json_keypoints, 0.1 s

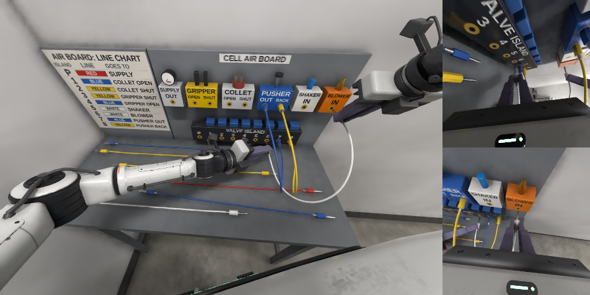R 418 -439 227, 51 -16 -85, -30 -96 0, 13. L 474 -266 66, 27 -92 -29, -10 -32 94, 14. Base. Head -13 47. Camera 148 -18 485, 66 -16 -73, -23 -97 0
{"right": {"points": [356.3, -420.5, 328.1, 422.6, -423.6, 226.7, 412.7, -455.3, 226.7]}, "left": {"points": [441.3, -156.0, 100.4, 471.9, -271.7, 81.5, 475.1, -260.9, 50.0]}, "base": [0.0, 0.0, 0.000], "head": [-0.231, 0.822]}

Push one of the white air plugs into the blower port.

{"right": {"points": [362.5, -422.4, 327.8, 427.4, -431.3, 226.7, 421.4, -450.8, 226.6]}, "left": {"points": [447.7, -159.5, 100.4, 478.9, -273.1, 75.4, 480.9, -266.5, 56.1]}, "base": [0.2, -0.1, 0.000]}
